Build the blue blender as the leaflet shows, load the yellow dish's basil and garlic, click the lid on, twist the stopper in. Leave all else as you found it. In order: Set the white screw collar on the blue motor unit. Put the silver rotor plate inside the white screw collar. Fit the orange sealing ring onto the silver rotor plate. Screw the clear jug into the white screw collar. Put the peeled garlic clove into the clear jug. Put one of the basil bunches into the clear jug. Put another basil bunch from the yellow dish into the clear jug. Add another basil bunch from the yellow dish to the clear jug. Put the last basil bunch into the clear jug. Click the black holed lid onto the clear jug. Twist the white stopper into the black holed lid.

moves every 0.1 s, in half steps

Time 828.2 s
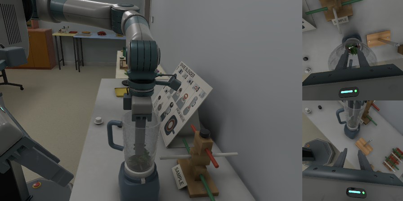C525 R462574320534587537574500432044e365501255 L497594365501600500509500400034e475511447

hold
hold
hold
L499472502
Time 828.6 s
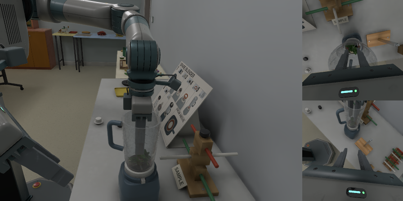C525 R462574320534587537574500432044e365501255 L497594365501600500509500400034e475511447

L499444502
L499406502
L497382503
L498368506
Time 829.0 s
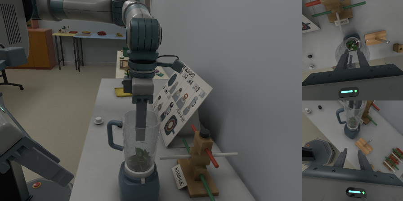C525 R462574320534587537574500432044e365501255 L497580365501600500509500400034e476504448

L497366510
L496380527
L491400552
L487434592500498500500
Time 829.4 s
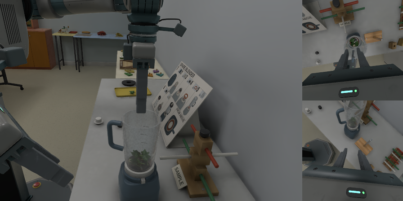C525 R462574319534587537574500432044e365501255 L496561370501600500509500400034e477492452

L482462627500498500514
L477484654500496500500e518478649
L474496667
L474506675501496498500
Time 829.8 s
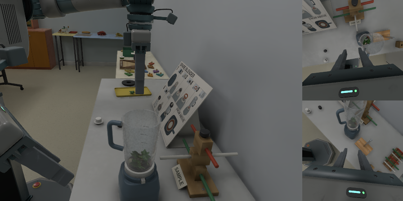C525 R462573320534587537574500432044e365501255 L494558390502600500510500401048e479487475

L472516676
L472526673
L473532669503496500500
L477538662
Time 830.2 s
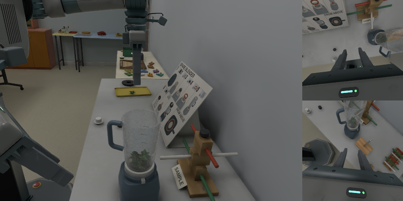C525 R462573320534587537574500432044e365501255 L489562421503600500512500401048e477488502

L476544656501496498500
L477548652e452528639
L476552653501496498500e443528637
L476556653
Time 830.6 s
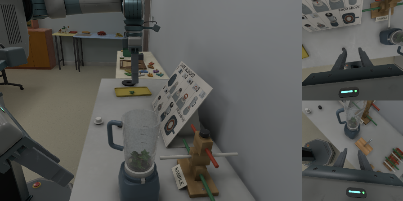C525 R462574320534587537574500432044e365501255 L486570445505600500514500401048e470493526

L476558656501496498500
L476562656
L478562657501496498500
L476562656e400534617
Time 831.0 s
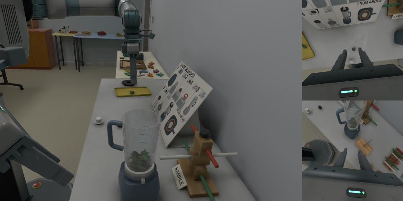C525 R462573320534587537574500432044e365501255 L483580470505600501516500401048e457499548

Re507498501 L476562656501496498500e391528612
L476560656e386524605
L476560656501496498500
L476562656501496498500
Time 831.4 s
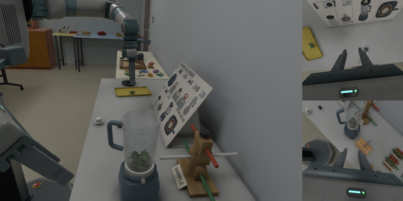C525 R462573320534587537574500432044e365501255 L480590495506600501518500402048e438504566

L476562656501496496500
L476560656
L476560656503496497500
L477560654
